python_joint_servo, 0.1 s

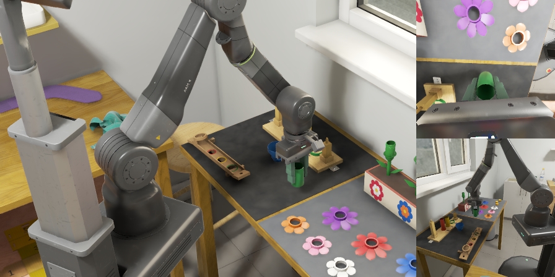R joints 28 48 97 0 35 -95, 427 -269 811, 0 0 -100, -92 39 0, 34. Torso joints 454. Base. Camera -939 -897 1966, 69 46 -56, 50 -86 -9
arm.servo_j([0.489, 0.836, 1.697, 0.002, 0.610, -1.659])
arm.gripper.move(0.034)
torso.move(0.454)
base.move(0.000, 0.000, 0.000)

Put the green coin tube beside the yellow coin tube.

arm.servo_j([0.440, 0.821, 1.598, 0.003, 0.726, -1.611])
arm.gripper.move(0.024)
